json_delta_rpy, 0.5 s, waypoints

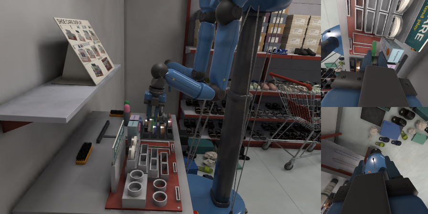R 295 -484 927, 1 0 -100, -79 -62 -1, 59. L 396 317 1021, 11 0 -99, 99 0 11, 21. Base. Camera 380 1239 1421, -2 -94 -35, -100 0 5

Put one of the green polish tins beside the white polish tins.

{"right": {"position": {"x": -0.1, "y": -0.1, "z": 0.0}}, "left": {"position": {"x": 22.7, "y": 133.3, "z": -9.8}, "rotation": {"roll": 0.5, "pitch": 4.8, "yaw": 0.3}, "grip": 0.12}, "base": {"forward": 0.0, "left": 0.1, "turn_left": 0.0}}
